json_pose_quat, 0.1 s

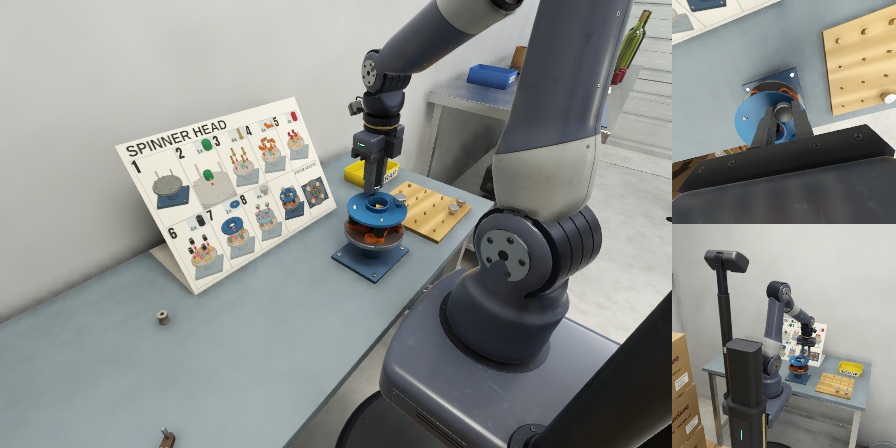R 376 -108 959, 0 0 -100, -1 -100 0, 24. Base. Camera 43 424 1314, 51 -62 -60, -76 -65 3
{"arm": {"position": [0.376, -0.108, 0.959], "rotation": [0.001, 1.000, -0.004, -0.001], "gripper": 0.024}, "base": [0.000, 0.000, 0.000]}

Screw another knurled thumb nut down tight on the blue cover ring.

{"arm": {"position": [0.376, -0.108, 0.958], "rotation": [0.001, 0.966, -0.258, -0.001], "gripper": 0.000}}
